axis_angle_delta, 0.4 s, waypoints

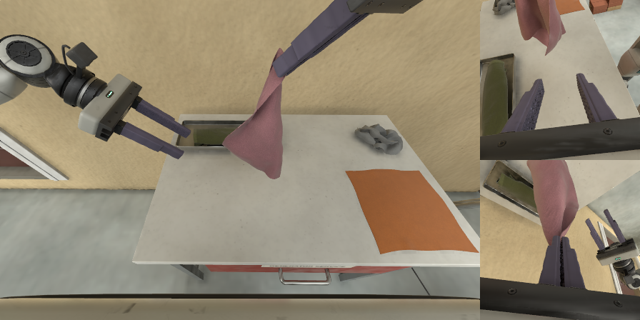R 427 -67 1201, 41 49 -77, -63 76 15, 2. L 436 136 1026, -5 -76 -65, -100 7 -1, 54. Base. Head 0 52. Camera 145 0 1331, 62 0 -79, 0 -100 0

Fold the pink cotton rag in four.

right position: -0.2 0.0 0.0; rotation: -0.41 -0.48 0.78 12.4; gripper: 0.0
left position: -0.5 -0.7 0.7; rotation: -0.88 -0.02 -0.48 4.9; gripper: 5.1
head: 0.0 0.1
